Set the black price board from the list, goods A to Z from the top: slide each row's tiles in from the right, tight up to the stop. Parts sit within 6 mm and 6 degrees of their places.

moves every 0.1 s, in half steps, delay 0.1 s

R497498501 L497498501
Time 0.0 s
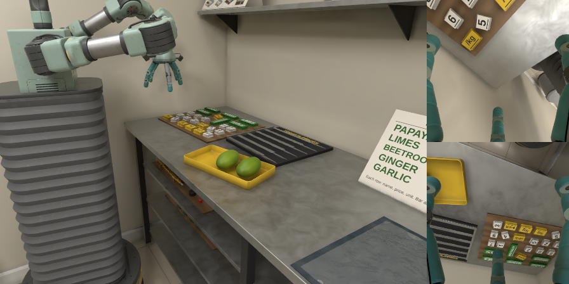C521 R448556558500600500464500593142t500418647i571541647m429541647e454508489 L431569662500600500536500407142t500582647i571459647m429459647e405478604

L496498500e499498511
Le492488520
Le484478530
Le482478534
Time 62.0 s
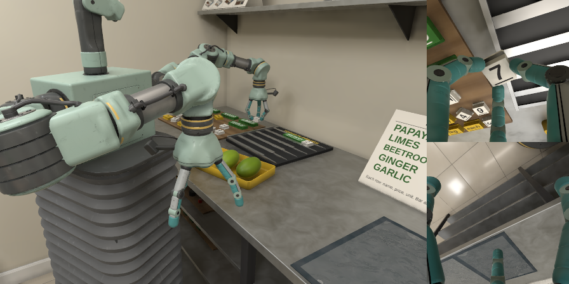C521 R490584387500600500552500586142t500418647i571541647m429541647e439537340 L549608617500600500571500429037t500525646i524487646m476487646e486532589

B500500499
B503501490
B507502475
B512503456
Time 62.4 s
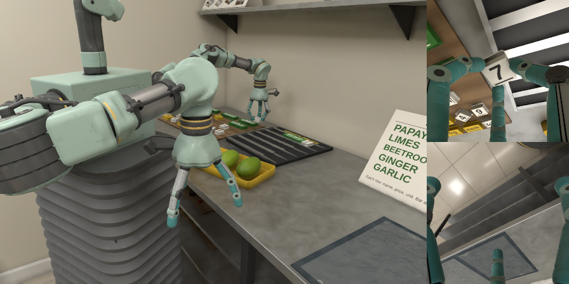C521 R489584385500600500554500584142t500418647i571541647m429541647e437537339 L554608613500600500569500427037t500525646i524487646m476487646e491532587

B516503442
Li489505496m512505496 B519503432
B520503430
B519504433
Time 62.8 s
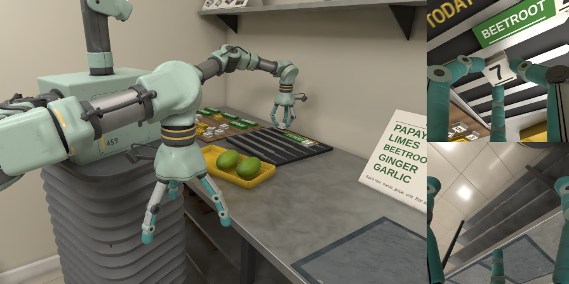C521 R481585370500600500568500573142t500418647i571541647m429541647e421537333 L584608582499600500555500416037t500525646i524487646m476487646e517532568

B516503444
B511502459
B506501478
hold
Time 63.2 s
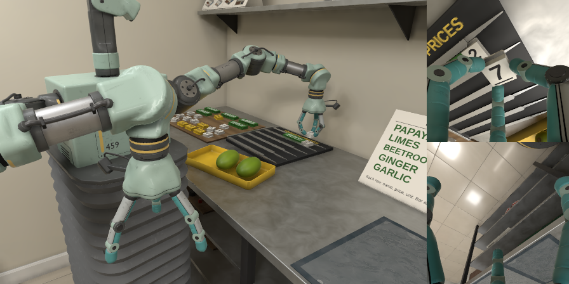C521 R473584360500600500576500565142t500418647i571541647m429541647e409537331 L601608559499600500544501410037t500525646i524487646m477487646e532532553

hold
hold
hold
L498498496500498500500
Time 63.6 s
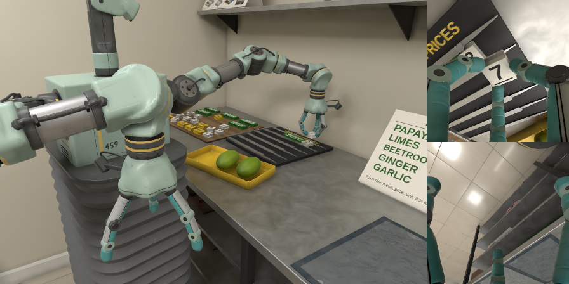C521 R472584361500600500576500565142t500418647i571541647m429541647e409537331 L601608559500600500544500410037t500525646i524487646m477487646e533532553

hold
hold
L496496502
hold
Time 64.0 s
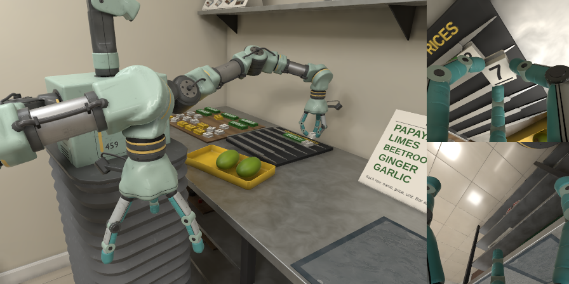C521 R472584360500600500576500565142t500418647i571541647m429541647e409537331 L601608559500600500545500411037t500525646i524487646m477487646e533532553

L497496501
hold
hold
L514500487500498500500
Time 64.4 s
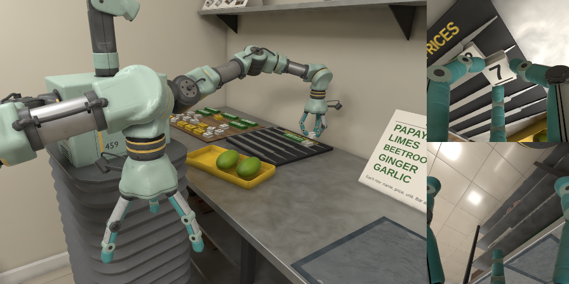C521 R473584360500600500576500565142t500418647i571541647m429541647e409537331 L601608559500600500545500411037t500525646i524487646m477487646e533532553

L540506470501494498500
L556516459501488498500
L555526458500482500500
L534524473500484500500
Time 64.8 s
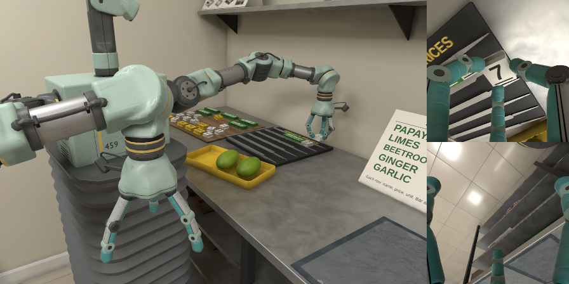C521 R473584360500600500576500565142t500418647i571541647m429541647e409537331 L610610553500600500550500414037t500525646i524487646m477487646e540541547

L514514487
hold
hold
hold
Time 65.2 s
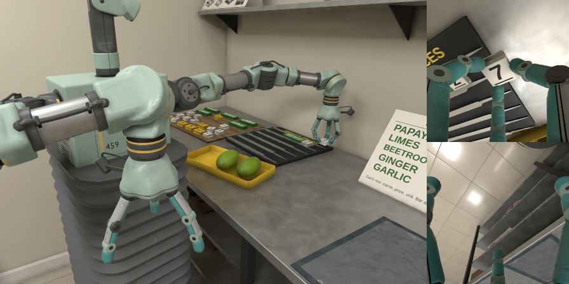C521 R472584361500600500576500565142t500418647i571541647m429541647e409537331 L612613552500600500554500416037t500525646i524487646m477487646e542545545

hold
hold
hold
L492498498i489504496
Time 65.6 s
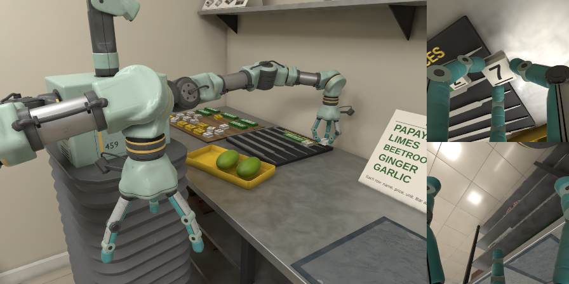C521 R473584360500600500576500565142t500418647i571541647m429541647e409537331 L613613552500600500554500416037t500525646i524487646m477487646e542545545

hold
hold
hold
hold
L494516503
